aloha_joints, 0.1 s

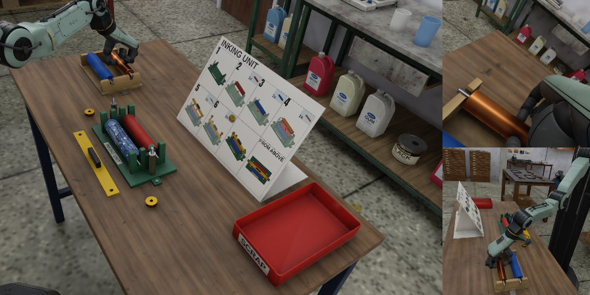R joints 11 45 48 -16 -68 36, 810 -174 39, -7 10 -99, 72 -69 -12, 14, tips 23 33 130, 23 79 131, 8 54 76, -14 51 67. Torso joints 704. Camera -377 -648 776, 75 4 -66, 16 -98 12
[0.194, 0.786, 0.846, -0.277, -1.183, 0.626, 0.12, 0.023, 0.033, 0.130, 0.023, 0.079, 0.131, 0.008, 0.054, 0.076, -0.014, 0.051, 0.067, 0.704]

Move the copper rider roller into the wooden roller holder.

[0.194, 0.785, 0.831, -0.277, -1.166, 0.629, 0.00, 0.025, 0.062, 0.113, 0.030, 0.049, 0.111, 0.008, 0.053, 0.076, -0.014, 0.051, 0.068, 0.704]
